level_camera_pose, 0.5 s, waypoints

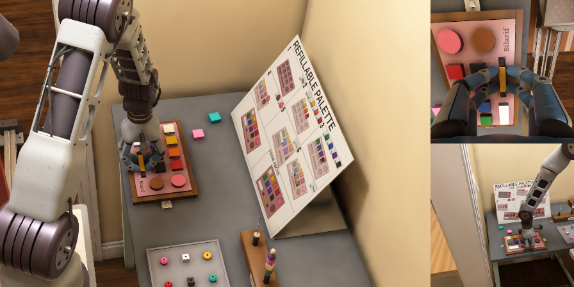R -95 1369 1169, 2 100 -9, -98 1 -19, 14, tips 18 -15 146, 18 15 146, -18 15 145, -18 -15 145. Base. Camera 1401, 5 74 67, 100 -6 0
R476842542502600491402501481014t500500500i500500500m500500500r500500500 B500500500

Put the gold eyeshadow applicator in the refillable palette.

R476832542502600491402501481028t500491500i500509501m500509501r500491501 B500499500
